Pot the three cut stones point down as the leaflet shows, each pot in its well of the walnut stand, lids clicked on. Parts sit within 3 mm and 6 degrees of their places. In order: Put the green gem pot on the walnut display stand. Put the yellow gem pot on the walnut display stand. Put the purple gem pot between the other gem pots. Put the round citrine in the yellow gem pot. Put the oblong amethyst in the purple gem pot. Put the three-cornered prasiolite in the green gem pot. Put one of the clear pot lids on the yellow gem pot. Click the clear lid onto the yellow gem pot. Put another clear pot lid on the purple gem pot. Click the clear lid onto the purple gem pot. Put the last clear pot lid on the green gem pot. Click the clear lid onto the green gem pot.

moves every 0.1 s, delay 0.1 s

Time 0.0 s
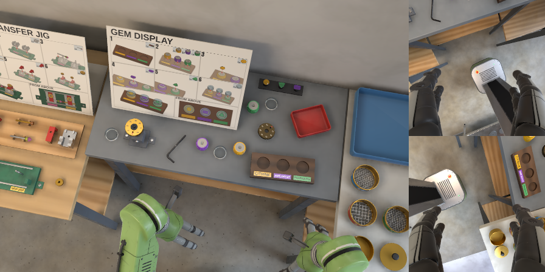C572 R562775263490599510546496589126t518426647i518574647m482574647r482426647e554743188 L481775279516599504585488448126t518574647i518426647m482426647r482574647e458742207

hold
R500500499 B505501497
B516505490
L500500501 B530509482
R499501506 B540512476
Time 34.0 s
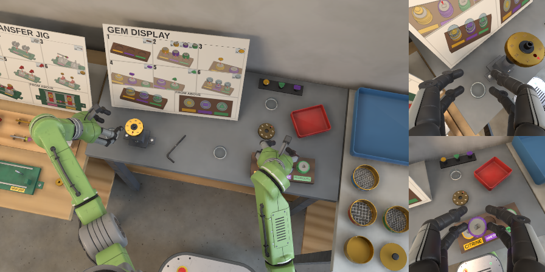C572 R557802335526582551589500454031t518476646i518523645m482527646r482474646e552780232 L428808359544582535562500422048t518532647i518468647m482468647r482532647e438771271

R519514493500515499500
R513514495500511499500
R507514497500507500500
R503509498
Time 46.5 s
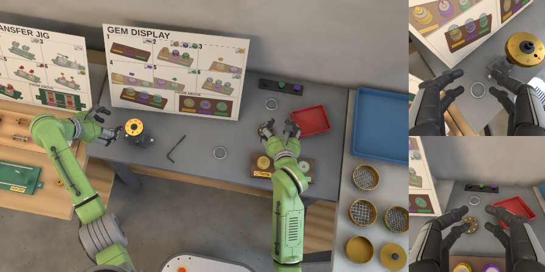C572 R559801356505562578600500494029t518478647i518523647m482522647r482478646e555784233 L428808359544582535562500422048t518532647i518468647m482468647r482532647e438771271

R523498545
R523499545
R522500545500501500500
R522504545500502500500
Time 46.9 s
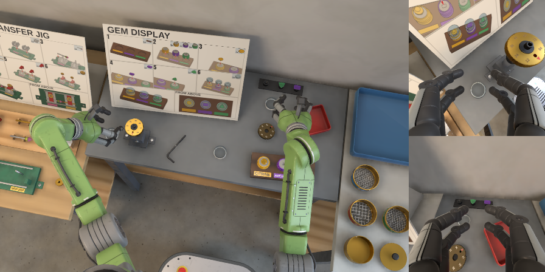C572 R568800376506562579600500493029t518478647i518523647m482522647r482478646e558780252 L428808359544582535563500422048t518532647i518468647m482468647r482532647e438771271

R520508541
R518513534501502500500
R513516524
R507518512
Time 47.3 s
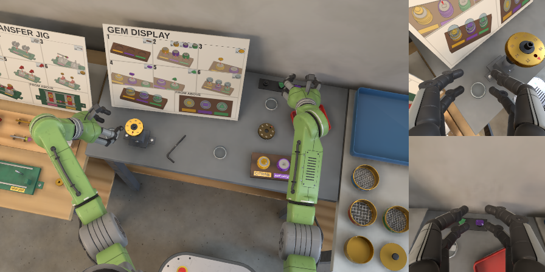C572 R578805395508562578599500490029t518478647i518523647m482522647r482478646e562772270 L428808359544582535563500422048t518532647i518468647m482468647r482532647e438771271

R503513504
R501506500
R500501499
R500501498
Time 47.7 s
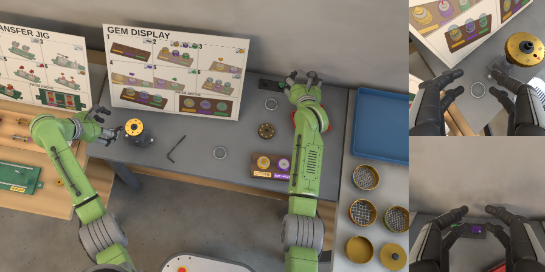C572 R579809398508562578599500490029t518478647i518523647m482522647r482478646e563772272 L428808359544582535562500422048t518532647i518468647m482468647r482532647e438771271

hold
R500503499
R500508499500499500500
R500511499
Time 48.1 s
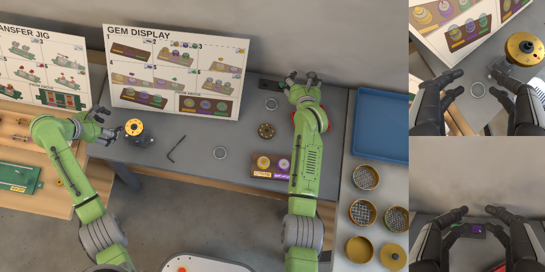C572 R579810398508562578599500490029t518478647i518523647m482522647r482478646e563772272 L428808359544582535562500422048t518532647i518468647m482468647r482532647e438771271

R500510499
R500508499
R500506499
R501503499
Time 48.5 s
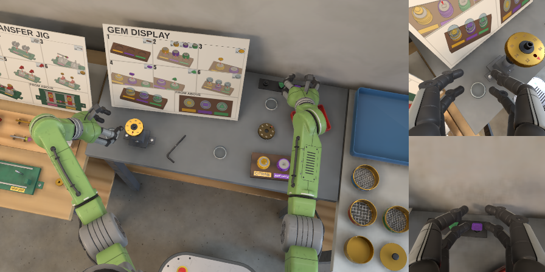C572 R579815398508562578600500491029t518478647i518523647m482522647r482478646e563773272 L428808359544582535562500422048t518532647i518468647m482468647r482532647e438771271

hold
hold
Rt500503500i500497500m500497500r500502500
Rt500505500i500495500m500495500r500504500
Rt500505500r500504500
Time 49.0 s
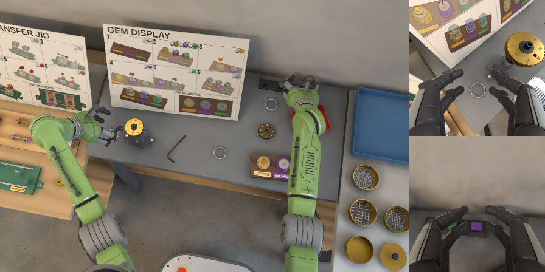C572 R579816398508562578600500491028t518478647i518522647m482522647r482478646e563773272 L428808359544582535562500422048t518532647i518468647m482468647r482532647e438771271

Rt500504500i500495500m500496500r500504500
Rt500502499i500496499m500496499r500503499
Rt500502499m500496499r500504499
Rt500503500i500497499m500495499r500505499
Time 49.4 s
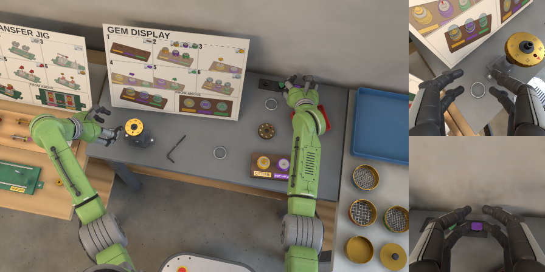C572 R579816398508562578600500491017t518484646i518516646m482518647r482481646e563773272 L428808359544582535562500422048t518532647i518468647m482468647r482532647e438771271

R500498499t500502500r500504499
R500495499
R500491499t500498501i500502501m500499500r500502500
R501489498i500502501r500503500
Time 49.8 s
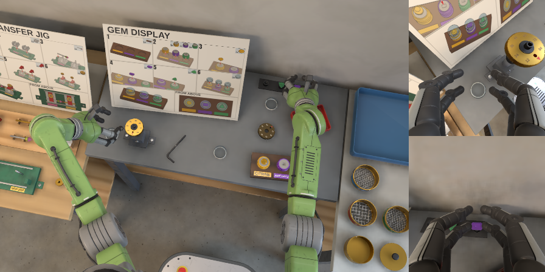C572 R579815398508562578600500491012t518486646i518514646m482517647r482482646e563773272 L428808359544582535562500422048t518532647i518468647m482468647r482532647e438771271

R501492499
R501497499t500499500m500498499r500504500
Rm500497499
Rr500504499
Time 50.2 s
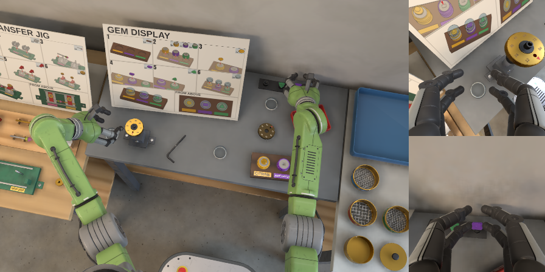C572 R579812398508562578600500491015t518484647i518516646m482518647r482482647e563773272 L428808359544582535562500422048t518532647i518468647m482468647r482532647e438771271

hold
R500497498m500496499
R499489493r500504499
R497481486m500495498
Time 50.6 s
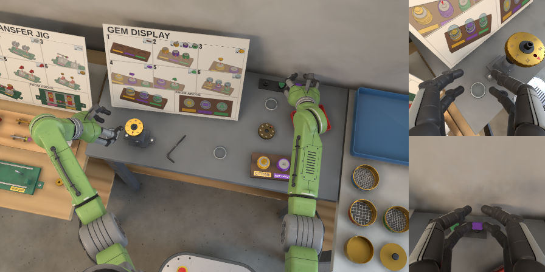C572 R579812398508562578600500491016t518484647i518516646m482518647r482483647e563773272 L428808359544582535562500422048t518532647i518468647m482468647r482532647e438771271

R494479472r500505498
R492480459
R490485451500501500500m500495499
R489490449
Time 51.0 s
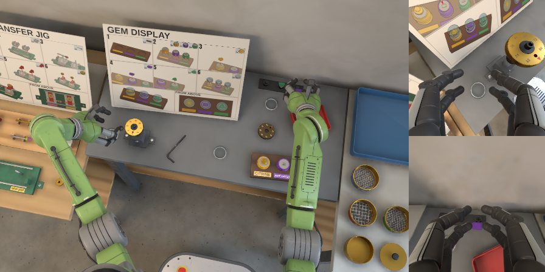C572 R576804387508561579600500491016t518484647i518516646m482518647r482483647e561776262 L428808359544582535562500422048t518532647i518468647m482468647r482532647e438771271

R489494448m500494498r500505498
R489496448
R489497448m500493498
R489497448r500506498
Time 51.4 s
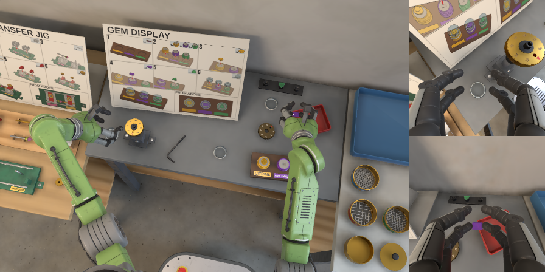C572 R571801366509561579599499490016t518484647i518516646m482517647r482483647e557782242 L428808359544582535562500422048t518532647i518468647m482468647r482532647e438771271

R489498447m500493498
R489501448
R490507452
R491513460m500493498r500507498
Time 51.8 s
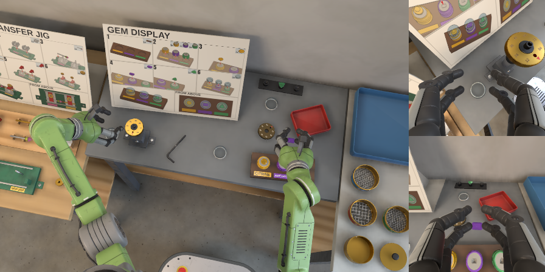C572 R566800344509561579599499490016t518484647i518516646m482517647r482483647e555784221 L428808359544582535562500422048t518532647i518468647m482468647r482532647e438771271

R494517473m500492498
R497517485
R500511494
Rm500492497
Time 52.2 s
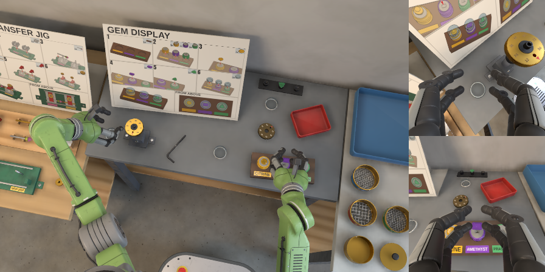C572 R564806332509561579599499490016t518484647i518516646m482517647r482483647e554784208 L428808359544582535562500422048t518532647i518468647m482468647r482532647e438771271

Rr500508498
hold
hold
R500501499500497501500r500509497
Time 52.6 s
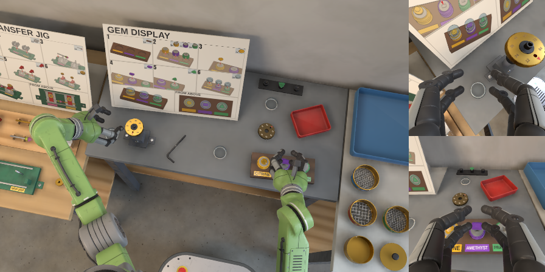C572 R564807332508561578599499490016t518484647i518516646m482516647r482483647e554784207 L428808359544582535562500422048t518532647i518468647m482468647r482532647e438771271

R501503499500495501500
R501505499500496500500m500492497
R501507498
R500507498500499500500r500510497
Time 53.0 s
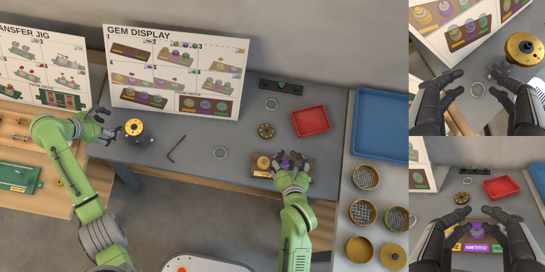C572 R563808332504562579600500494016t518484647i518516646m482516647r482483647e553785207 L428808359544582535562500422048t518532647i518468647m482468647r482532647e438771271

R500506499r500510496
R501504500
R501503499t500498500i500503500m500494497r500507497
Rt500494500i500507500m500499497r500502497
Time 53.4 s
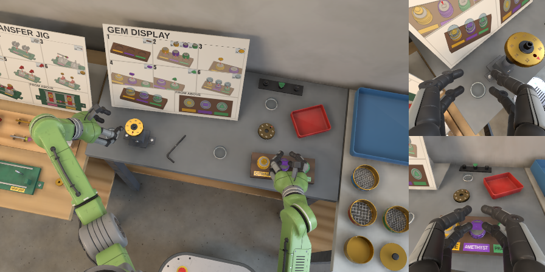C572 R563811332504562579600500495016t518484647i518516646m482517647r482484647e553785207 L428808359544582535562500422048t518532647i518468647m482468647r482532647e438771271

Rm500499497r500501497
Rm500500498r500500498
Rm500500499r500499499
Rm500501500r500498500
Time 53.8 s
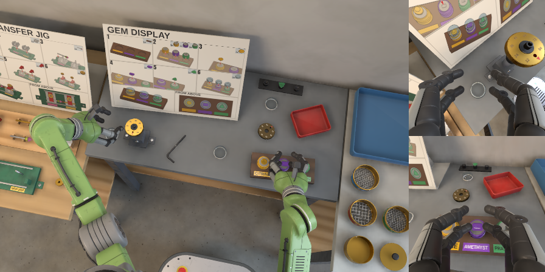C572 R563811331504562579600500495028t518478647i518522647m482519645r482483644e553785206 L428808359544582535562500422048t518532647i518468647m482468647r482532647e438771271

Rm500502500r500498501
Rm500502501r500497501
Rm500503502r500497502
hold
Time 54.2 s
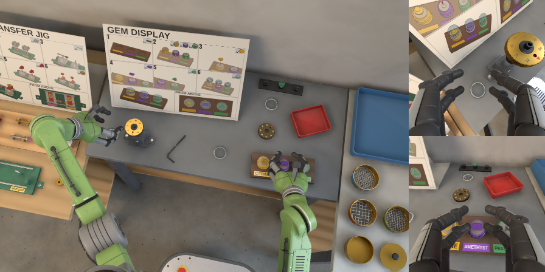C572 R563811332504562579600500495029t518478647i518522647m482521646r482479645e553785206 L428808359544582535562500422048t518532647i518468647m482468647r482532647e438771271

Rr500498501
R500498500
R500489502
R501480508501498500500
R502477522502497500500
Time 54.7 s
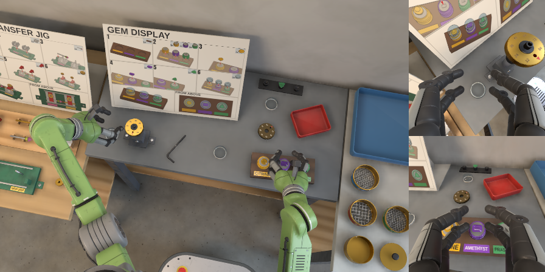C572 R563807333503561579600500496029t518478647i518523647m482522647r482478646e553785209 L428808359544582535562500422048t518532647i518468647m482468647r482532647e438771271

R502479536502495500500
R502484547502494500500
R503490552502493500500i500499500
R503495553502493500500
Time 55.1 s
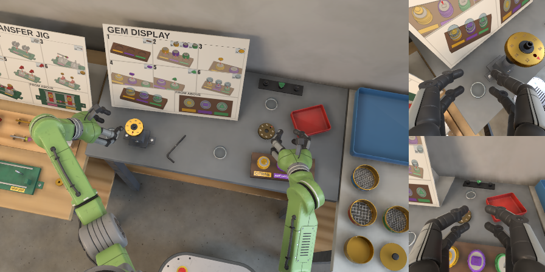C572 R564801349498559580600500503029t518478647i518523647m482522647r482478646e555784222 L428808359544582535563500422048t518532647i518468647m482468647r482532647e438771271

R503498554503493500500
R503498554503493501500
R503499554503493501500
R503500554503493500500
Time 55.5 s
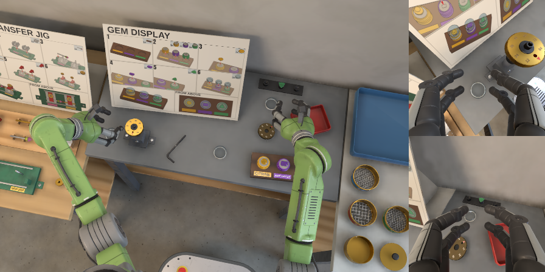C572 R565800376488556582599500515028t518478647i518522646m482522647r482478646e560780250 L428808359544582536563500422048t518532647i518468647m482468647r482532647e438771271

R503504553503493500500
R503510547503494501500
R503516539503495501500
R502519524
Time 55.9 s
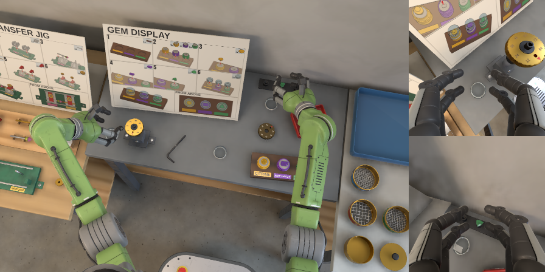C572 R566804396480554582597500524028t518478647i518522646m482522647r482478646e564773269 L428808359544582535563500422048t518532647i518468647m482468647r482532647e438771271

R501517511501499500500
R500512502
hold
hold
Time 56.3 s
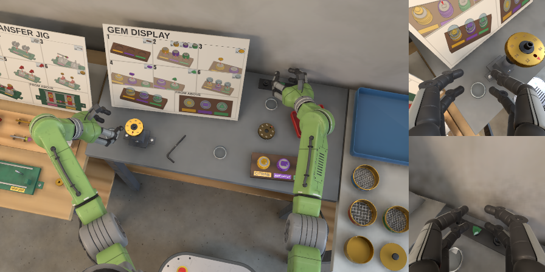C572 R566809400479553582597500525028t518478647i518522646m482522647r482478646e565772272 L428808359544582535562500422048t518532647i518468647m482468647r482532647e438771271

R501499499
R501500500500499500500
R501501500500495500500
R501503499500491500500
